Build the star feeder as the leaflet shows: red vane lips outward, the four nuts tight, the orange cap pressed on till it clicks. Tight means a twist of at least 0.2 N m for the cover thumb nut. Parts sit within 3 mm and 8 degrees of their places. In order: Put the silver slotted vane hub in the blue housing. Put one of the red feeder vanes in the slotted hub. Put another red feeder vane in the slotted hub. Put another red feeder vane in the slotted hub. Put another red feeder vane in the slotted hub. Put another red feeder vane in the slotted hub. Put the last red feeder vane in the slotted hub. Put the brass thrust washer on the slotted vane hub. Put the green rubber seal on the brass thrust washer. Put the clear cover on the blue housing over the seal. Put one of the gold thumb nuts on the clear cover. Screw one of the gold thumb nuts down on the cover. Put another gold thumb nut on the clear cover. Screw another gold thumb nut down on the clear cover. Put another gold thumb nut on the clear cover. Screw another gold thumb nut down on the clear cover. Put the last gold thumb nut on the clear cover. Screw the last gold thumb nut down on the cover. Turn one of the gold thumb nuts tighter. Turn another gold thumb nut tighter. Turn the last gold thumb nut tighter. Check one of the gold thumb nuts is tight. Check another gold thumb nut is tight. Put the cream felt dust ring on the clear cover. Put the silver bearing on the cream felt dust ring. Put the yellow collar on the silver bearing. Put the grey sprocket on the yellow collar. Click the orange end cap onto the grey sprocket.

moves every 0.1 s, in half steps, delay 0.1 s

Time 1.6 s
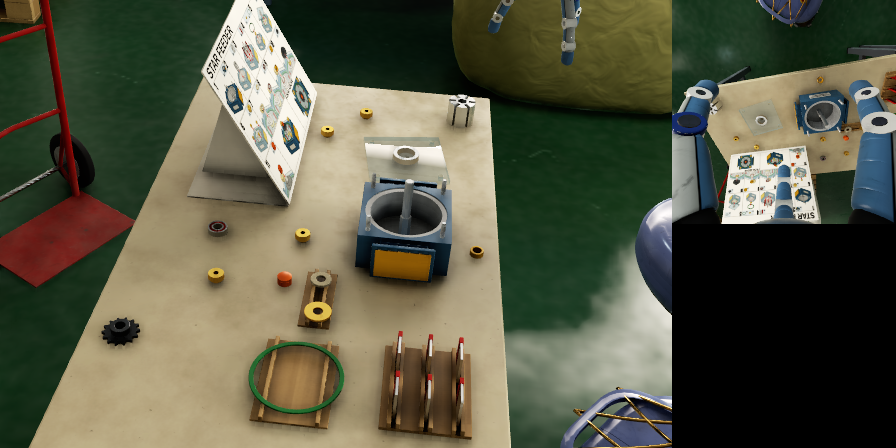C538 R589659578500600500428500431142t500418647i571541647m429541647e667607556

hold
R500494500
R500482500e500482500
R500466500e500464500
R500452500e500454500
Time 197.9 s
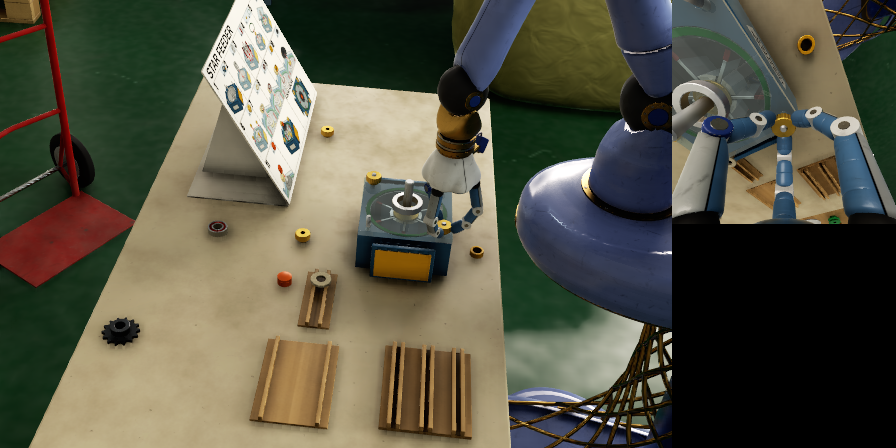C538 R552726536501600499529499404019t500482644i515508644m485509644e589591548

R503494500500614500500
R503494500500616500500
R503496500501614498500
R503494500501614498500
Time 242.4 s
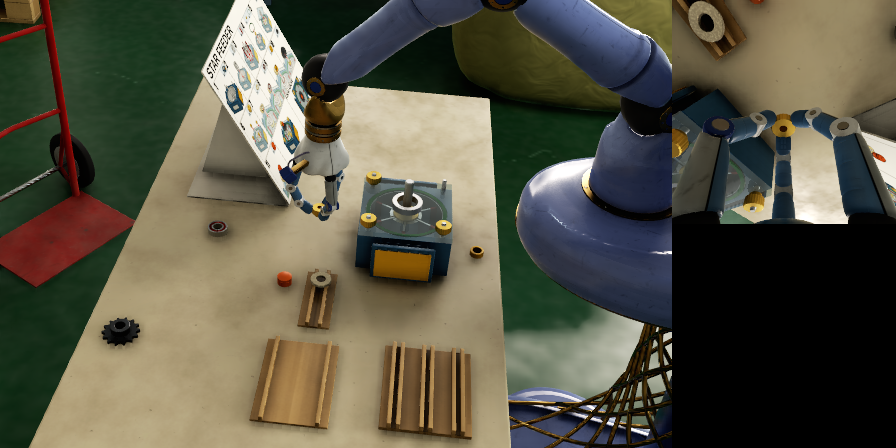C538 R502732556499600500452499588020t500482645i515509644m483509645e559617532

R543458511500386497500
R542460510501386498500
R542462510500388500500
R543466511498388499500
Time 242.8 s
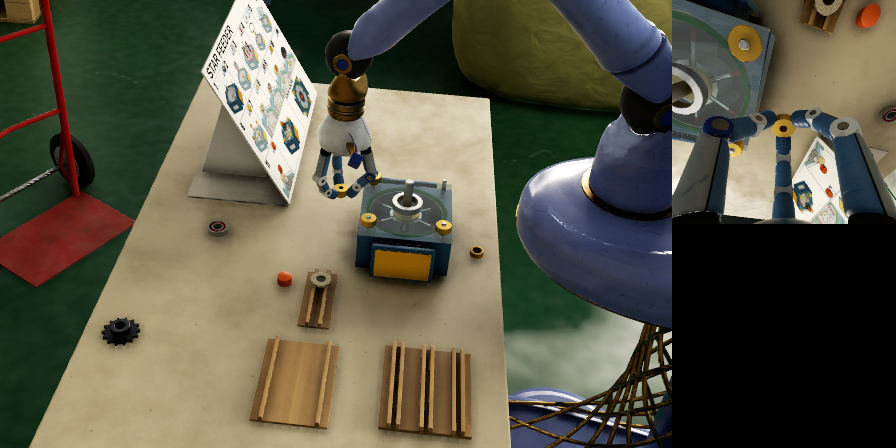C538 R511723557499600500403499524020t500482645i515509644m483509645e568606541

R543468511500388497500
R542470510501388498500
R545472510500388500500
R546474511498386499500
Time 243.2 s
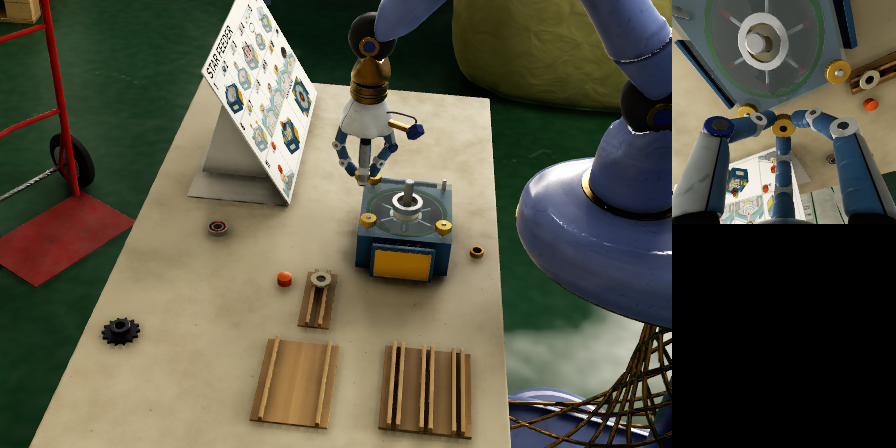C538 R520717559500600500416500445020t500482645i515509644m483509645e578599548

R548476512500386497500
R549478511501388498500
R552482511500388500500
R555488510498386499500t500514493i481488488m521489488
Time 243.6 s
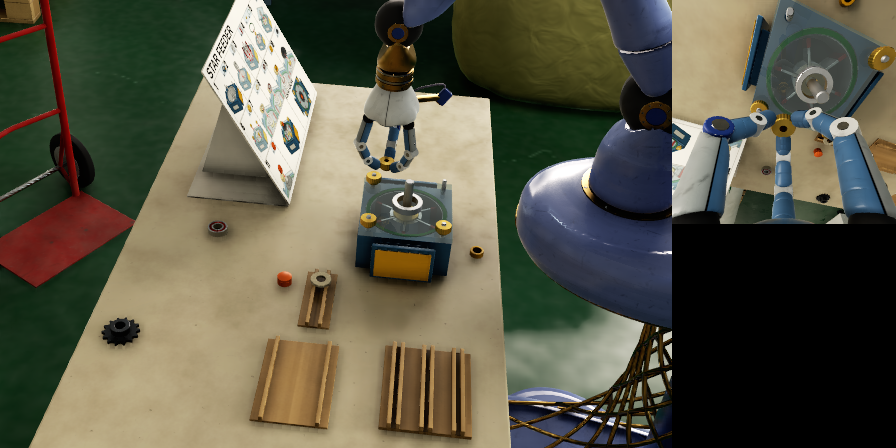C538 R530712562500600500483500401020t500482645i515509644m483509645e587593554

R556494512498386499500
R560498513501386498500e543484503
R563502513501388498500
R565508514500394500500
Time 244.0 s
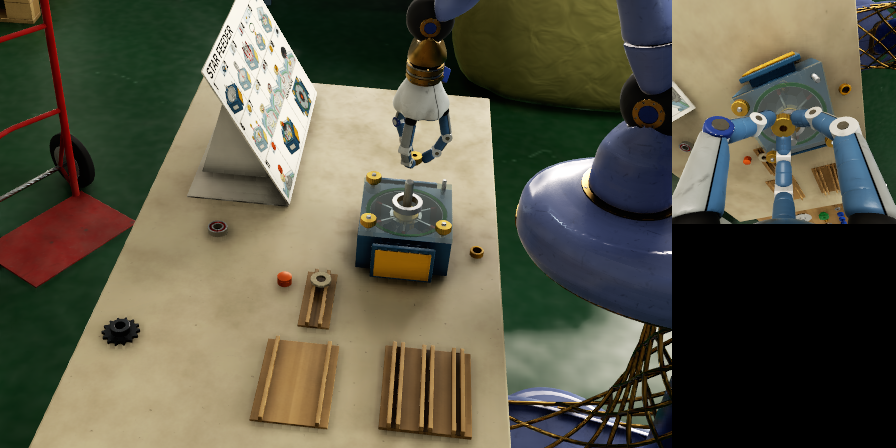C538 R543711564500600500561500421020t500481645i515508644m484509645e597589556

R563512515498402499500
R552518511500422497500
R532520506501446498500e510502525
R516514503500470500500e505504525
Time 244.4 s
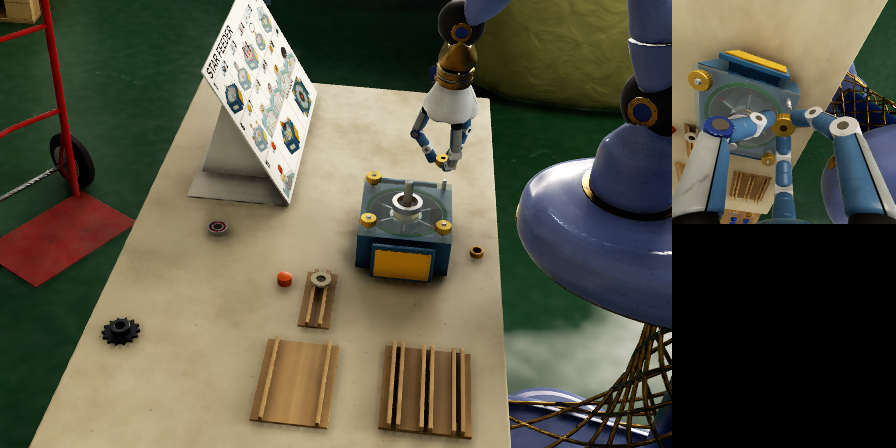C538 R555714566501600501596499473020t500481645i515508644m484509645e604587557

Re504502514
R500500500
hold
R500500500
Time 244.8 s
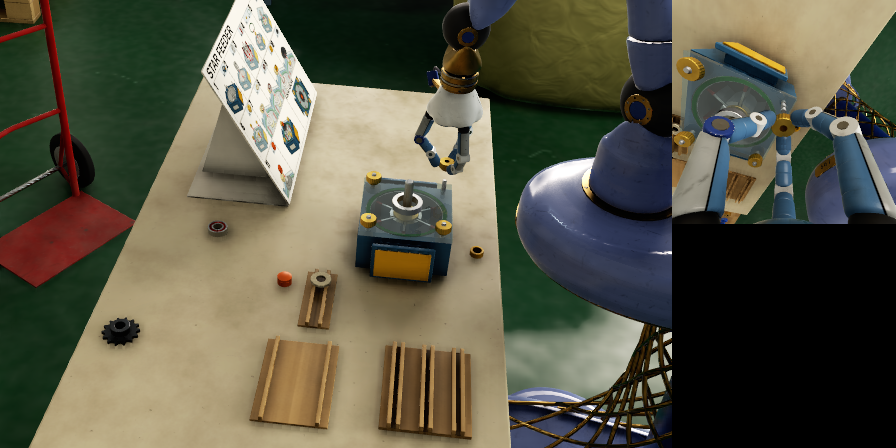C538 R556715567500600500598500481020t500481645i515508644m484509645e605588560

R501502498498500499500
R500504500
R500508500
R500510500
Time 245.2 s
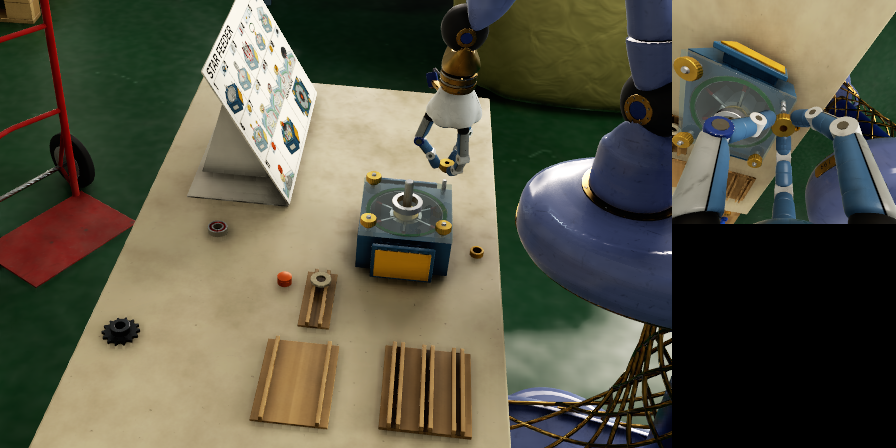C538 R556716567501600500598499481020t500481645i515508644m484509645e604588561

R498510499
R500510500
R500512500e495506515
R500512500
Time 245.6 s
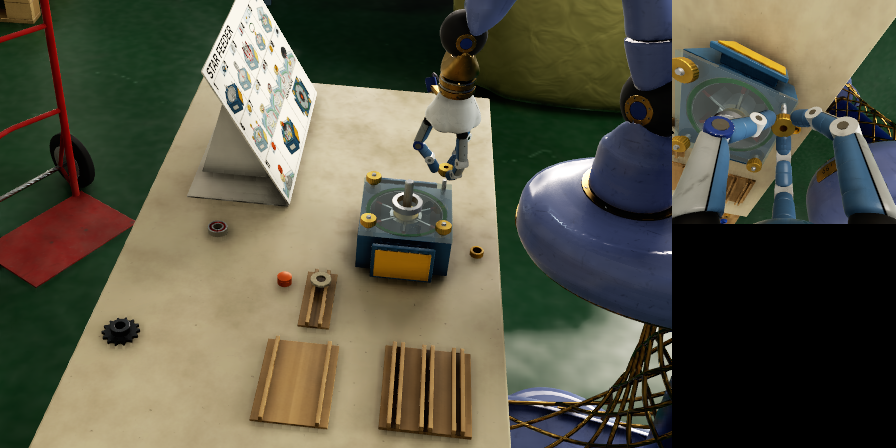C538 R556719566501600500598499481020t500481645i515508644m484509645e602589563

R500512500
R500510500
R500510500
R500510500i480489488m520488488e494506513
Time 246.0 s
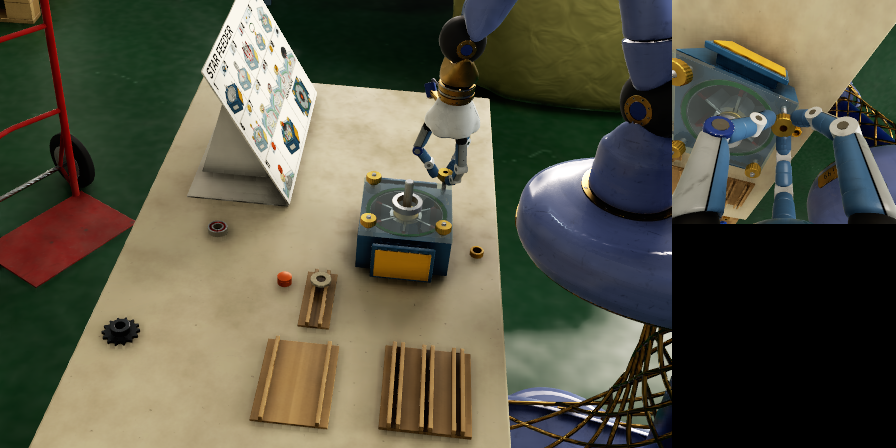C538 R556721566501600500598499481020t500481645i515508644m484509645e601590565

R500512500
R500512500
R500512500
R500510500
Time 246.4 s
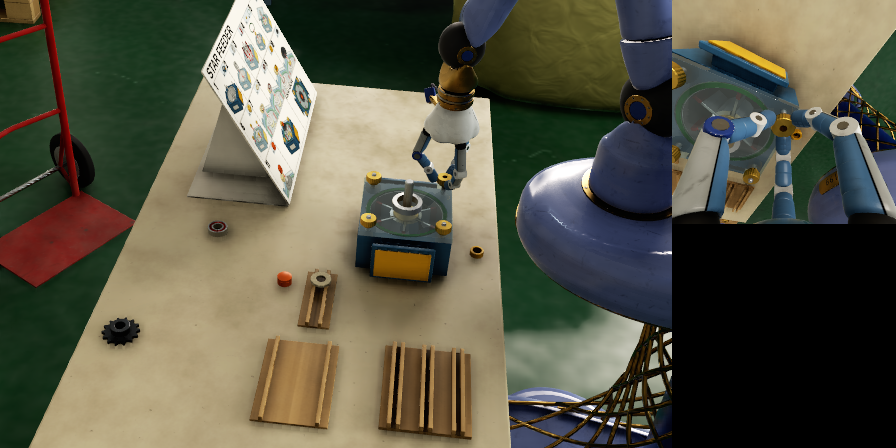C538 R556723566501600500598499481020t500481645i515508644m484508645e599592567

R500510500e494506513
R500508500e498506511
Re499504504
R500500500
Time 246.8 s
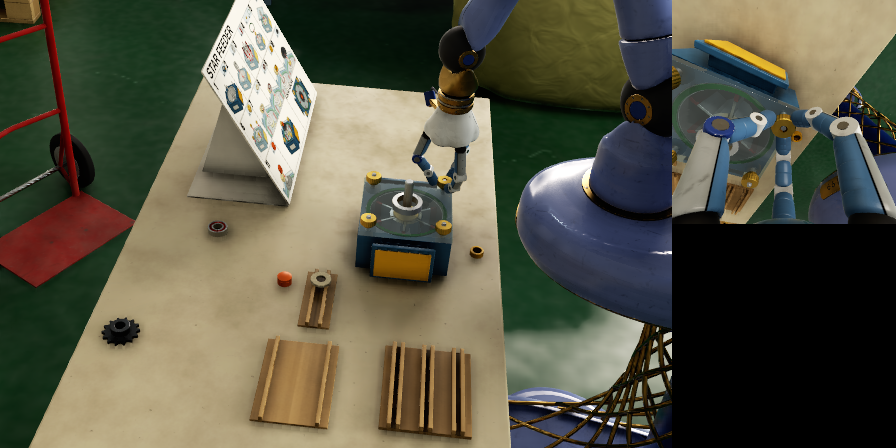C538 R556725566501600500598499481020t500482645i515508644m484508645e598593569

hold
hold
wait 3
R499500502500550500500
R500500500500600500500
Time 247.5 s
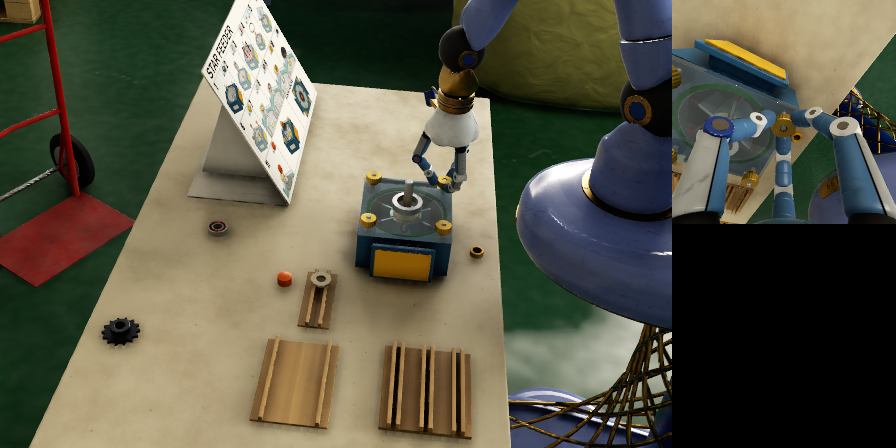C538 R556725566501600499598499478020t500482645i515508644m484508645e598593569

R498500499502622501500
R500500500503624500500
R500500500501622498500
R500500500500624500500
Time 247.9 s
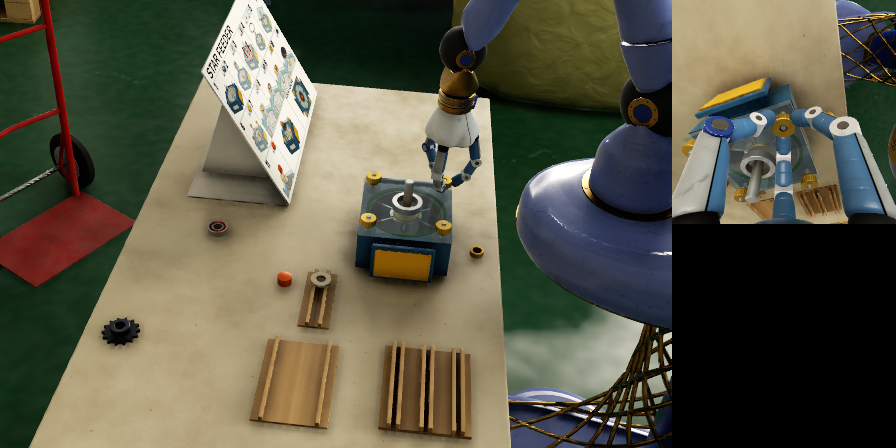C538 R556725566501600500546500411020t500481645i516508644m484509645e597591563

R500500500500622500500
R500502500501624498500
R500502500501622498500e483498467
R500500500501622498500
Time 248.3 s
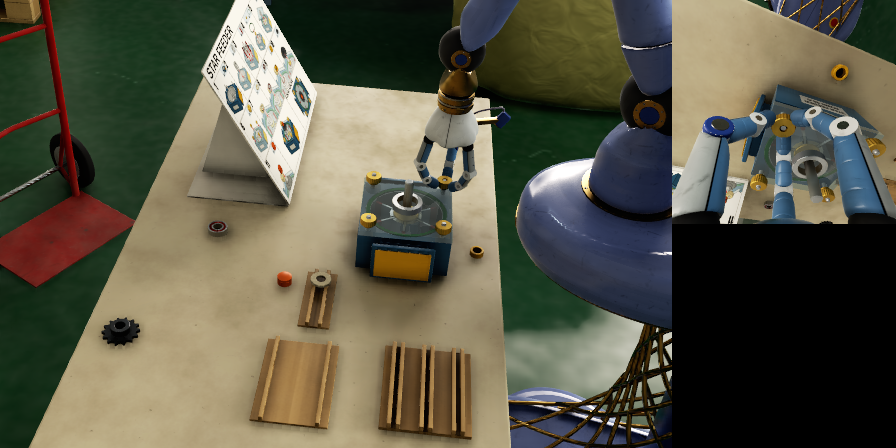C538 R556725566501600500459500409020t500481645i516508644m484509645e594591558

R501500498501622498500
R501502498501622498500
R501502498501622498500t500514494m520487487
R501500498501624498500
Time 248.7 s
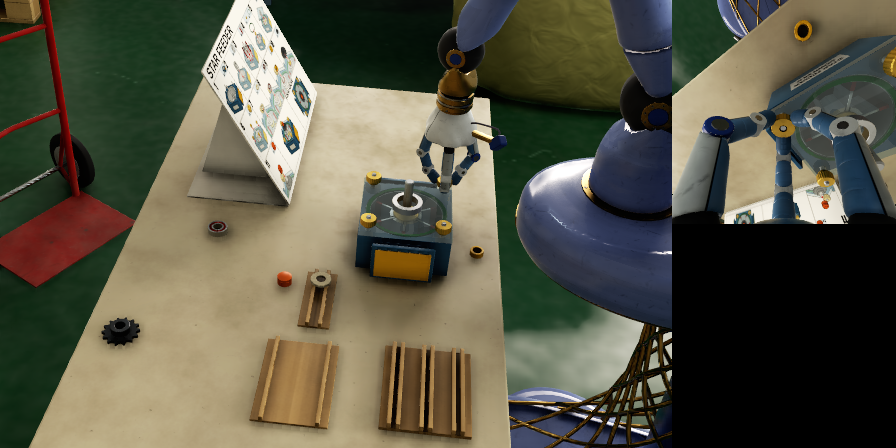C538 R556725566501600500401501486020t500481645i515508644m484509645e591591551

R500500497500622500500
R503502497500622500500
R503502497501624498500
R501502496500622497500
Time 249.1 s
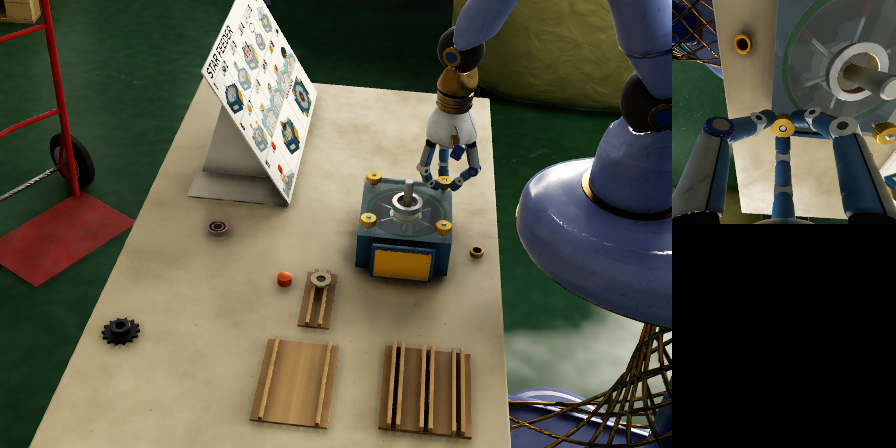C538 R556725567501600499427501569020t500481645i515508644m483508645e590591546

R501502496501622498500
R501502496501624498500
R501502496501622498500
R501502496500622500500e485508466
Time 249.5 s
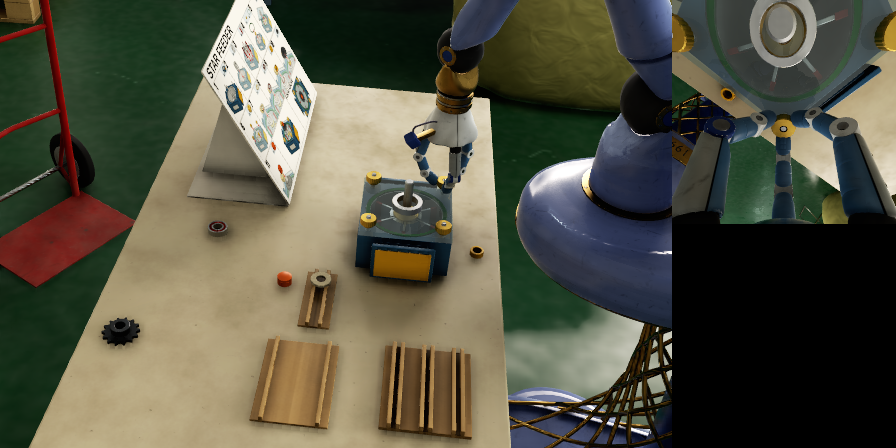C538 R556725567501600499508501600020t500482645i515509645m483509645e587592540

R501502496500622500500
R500502494501622498500i480487487
R501502496500622497500
R500502494501622498500
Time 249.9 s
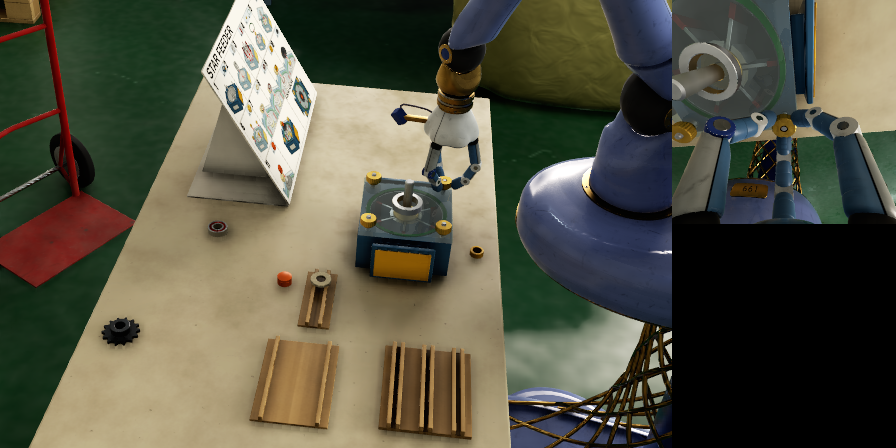C538 R556725567501600499576500565020t500482645i516508645m484509645e585593534

R500504494501622498500
R500502494501622498500
R498502496500624497500
R500504497500614497500i477489486m518486487
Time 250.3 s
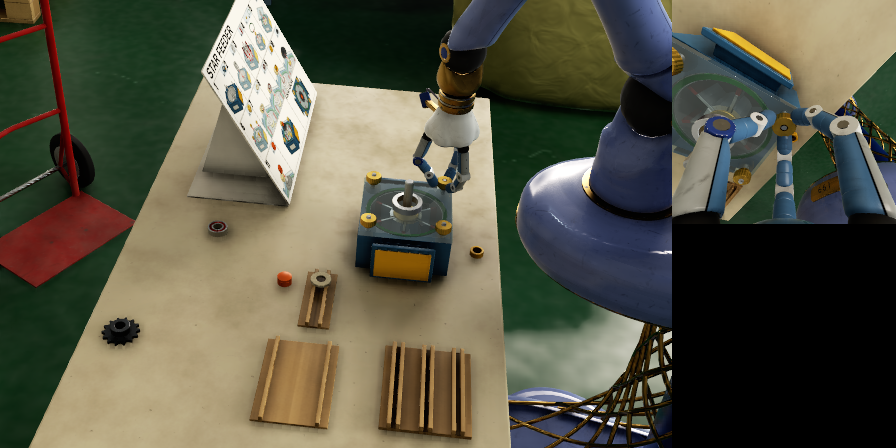C538 R556725567500600500598500482020t500482645i517507645m485509644e582596526

R500502497501574498500
R500502497500528500500
Ri477490487m517486488
hold
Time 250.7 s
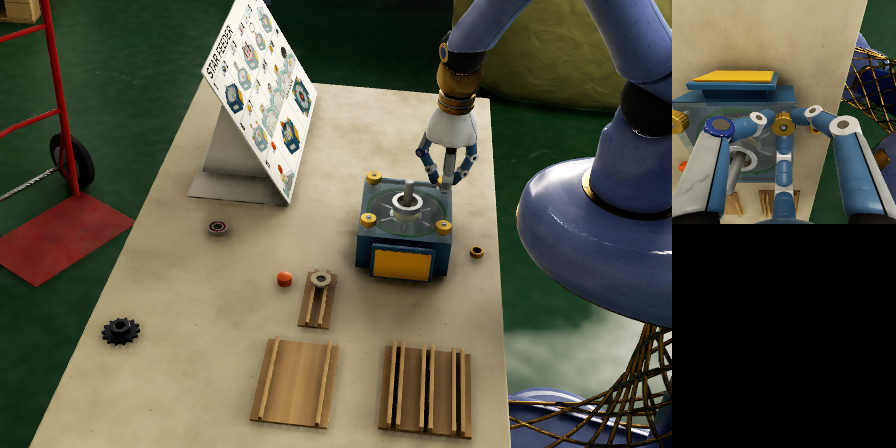C538 R556725567500600500581500441020t500481646i517507645m485508644e580599520

R500500500500500500500
hold
hold
hold
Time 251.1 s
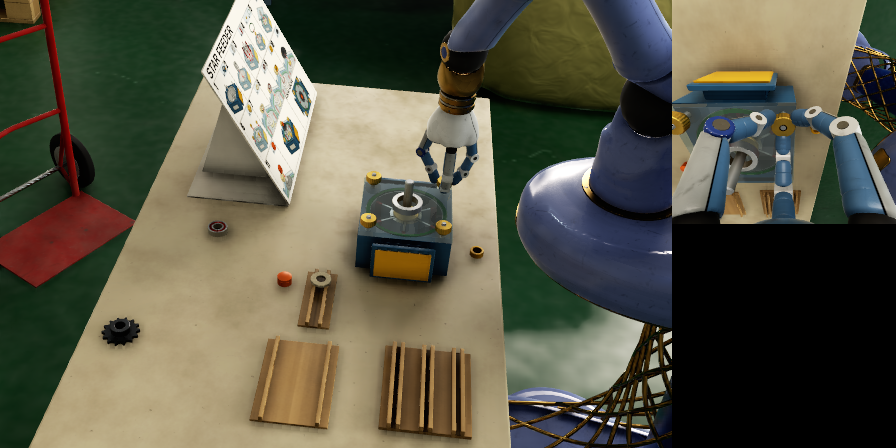C538 R556725567500600500580500440020t500481646i516508645m484508644e580599520

R500500500500500500500
hold
hold
hold
Ri480490488m518488489
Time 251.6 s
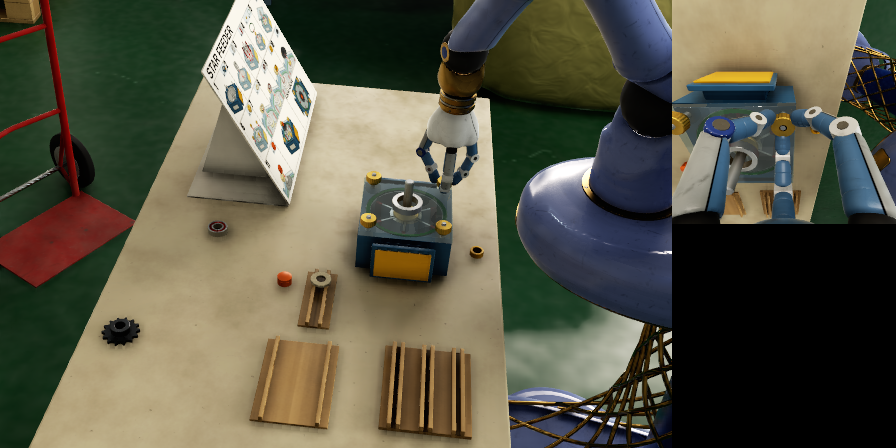C538 R556725567500600500580501440020t500481646i515508645m484507644e581599520

R498502499498496499500t500507497i490495495m509494495
R497502497498486499500t500499500i500500501m501500500
R497502497498448499500i501500500m499500500
R498500499500406500500t500498500i501500500m499501500
R502500501499382502500t500498500i501500499m498501500
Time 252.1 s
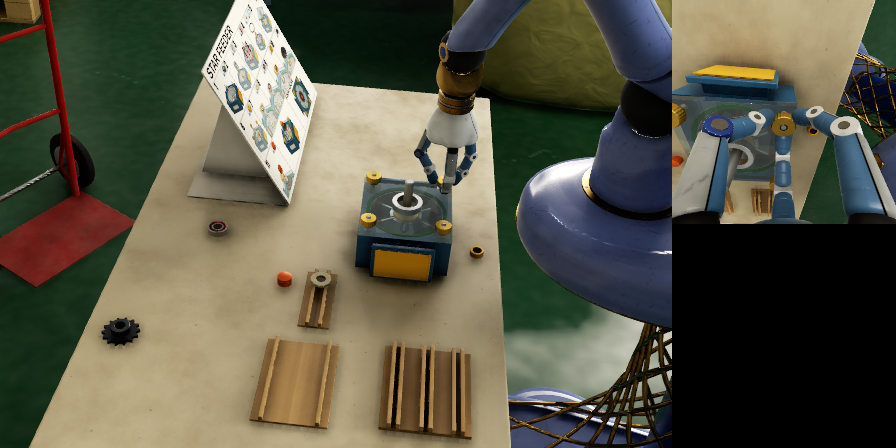C538 R556725567501600500593499462024t500479646i518510646m483508645e581598524

R502498501499376502500t500497500i501500499m497502500
R500498500499378502500t500495500i505503500m495504501
R498498499500378503500t500495500i506504500m495504501
R500500500500376503500i505503501m496504501
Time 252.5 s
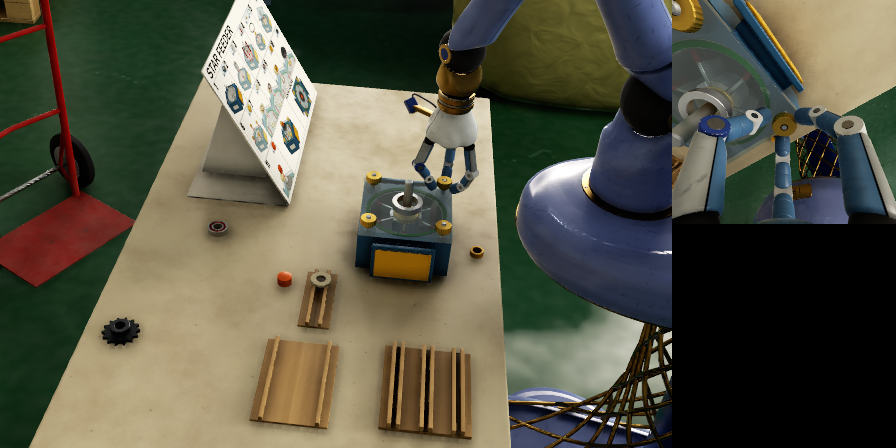C538 R556725567501600499592499538030t500476646i520511645m480510645e584595531

R502500501500376500500t500498501
R499498502500376500500i501501501m498502501
R500498500499378502500
R500498500499378502500
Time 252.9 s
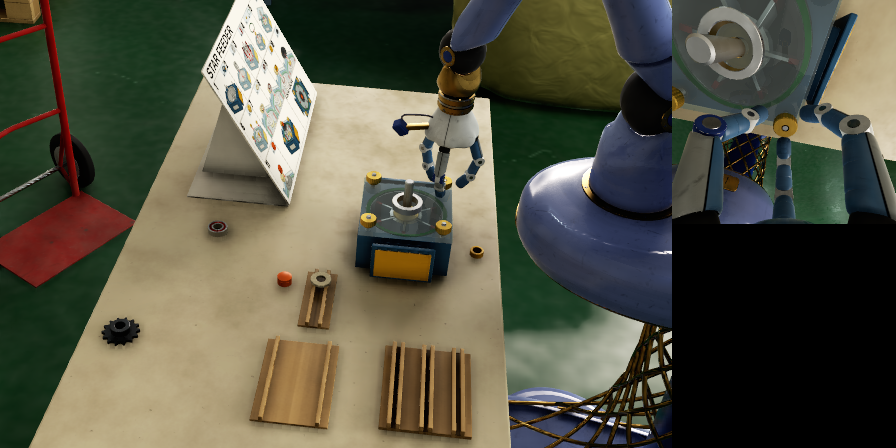C538 R556725566501600500516500599040t500472647i525514646m476514646e588592540

R500500500500376500500
R500500500500376500500
R502500501499378502500
R502500501499378502500
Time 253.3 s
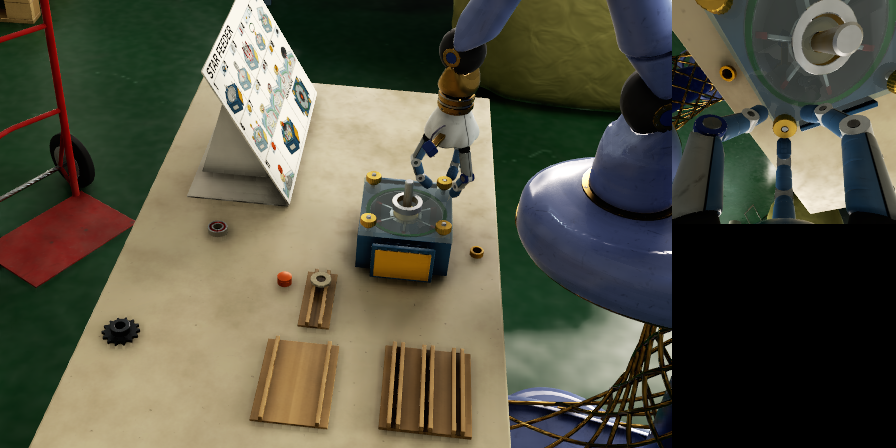C538 R556725566500600500441500581041t500472647i525514646m476514647e589591544

R500498500500378500500
R498498499500378500500
R500500500500378500500
R500500503500378500500
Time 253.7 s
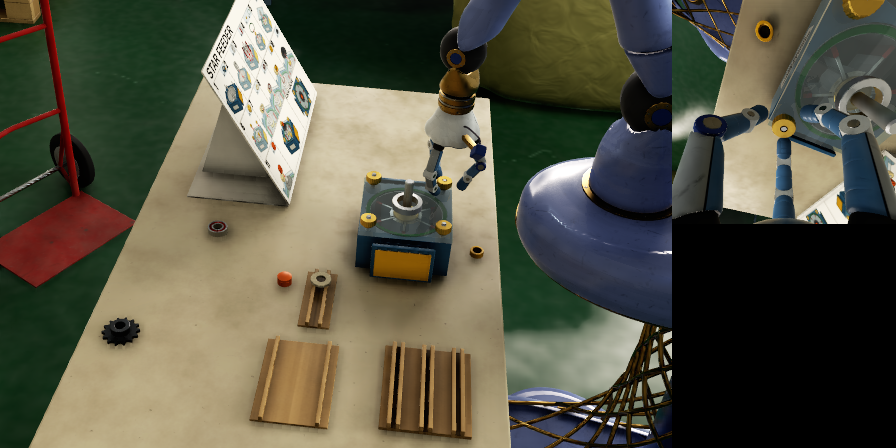C538 R556725566500600500400500505041t500472647i525514646m476514647e592590550

R500500500500378500500
R500500500500378500500
R500500500500378500500
R500500500500378500500
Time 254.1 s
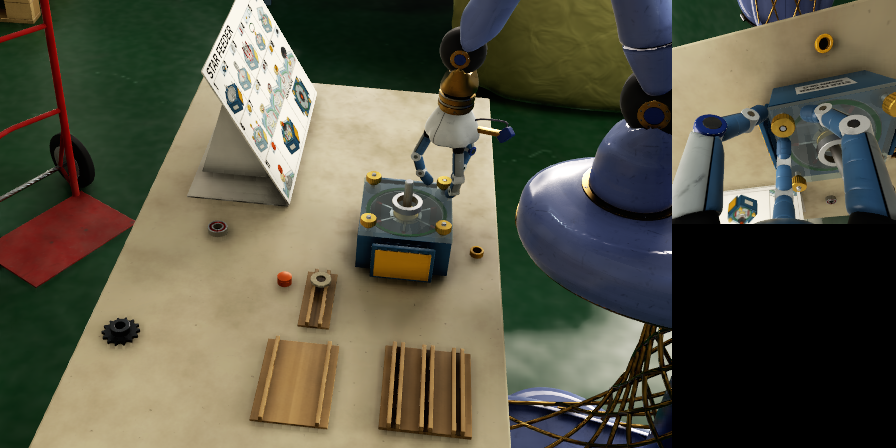C538 R556725566500600500434500425041t500472647i525514646m476514647e593590556

R500500500500378500500
R500498500500378500500
R500498500498378499500t500503500i498499500m502499500
R500500500498376499500t500503499i497498499m503498499
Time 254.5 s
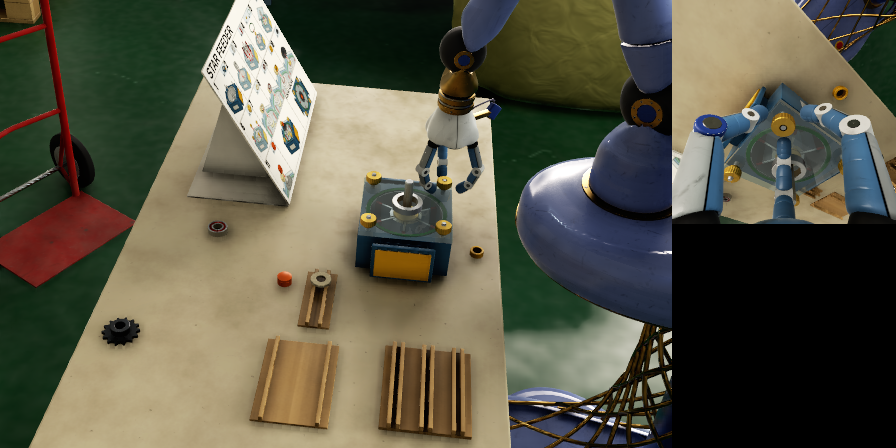C538 R556725566500600500517500401041t500472647i525514646m476514647e595591561

R500500500499386502500t500508497i490494496m510494496
R502500501499428502500t500505500i497498500m504498500
R502500501500484500500t500508501i494497501m506497501
R500502500500546500500t500501500i499500500m501499500
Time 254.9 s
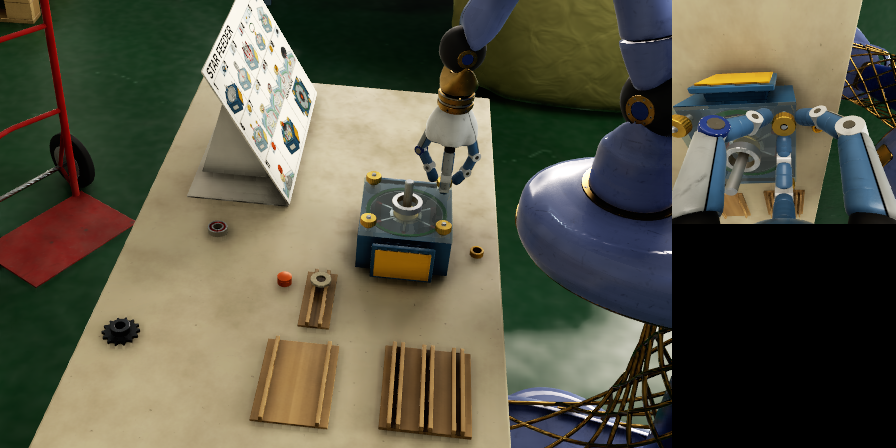C538 R556725566501600499580499440026t500478645i518510644m482510645e597592567

R498500499500594500500t500507496i489494495m511494495
R501500498500616500500t500513492i483490489m517489489e488494465
R500500500500622500500t500516492i480489489m519488488
R500498500500624500500i482490489
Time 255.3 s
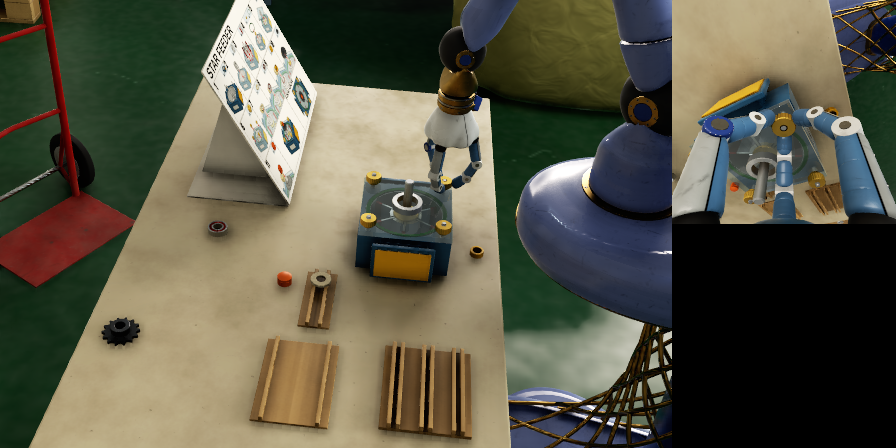C538 R556725566500600499537499407021t500481645i516509645m484509645e596591563

R500498500501624498500
R500498500501624498500
R501498498500622500500
R501498498500622500500
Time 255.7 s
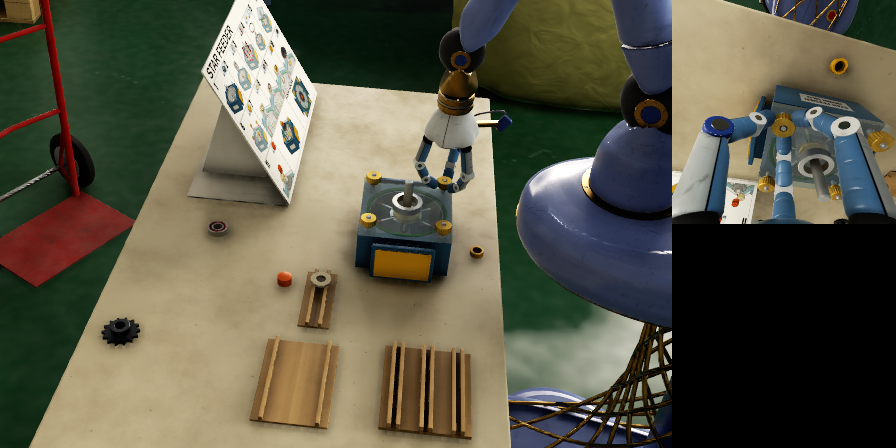C538 R556725566500600500450500413021t500481645i516509644m484509645e593591557

R501498498500622500500
R501498498500622500500
R501498498498622499500
R501498498498622499500
